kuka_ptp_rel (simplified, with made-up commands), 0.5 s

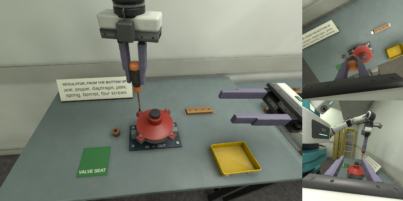R joints 5 66 -6 105 155 -74 97, 375 -201 240, 0 100 0, 100 0 0, 71. L joints 128 12 -113 80 -51 86 47, 469 44 254, 0 0 -100, -20 -98 0, 29. Torso joints 369. Base. Head 0 46. Camera 150 0 489, 70 0 -72, 0 -100 0

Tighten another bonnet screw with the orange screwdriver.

R: PTP_REL {A1 -0.10, A2 0.06, A3 0.10, A4 0.04, A5 0.06, A6 0.00, A7 -0.02}
L: PTP_REL {A1 7.15, A2 -3.68, A3 -10.75, A4 0.69, A5 10.40, A6 -6.30, A7 58.19}
L: GRIP(0.0)
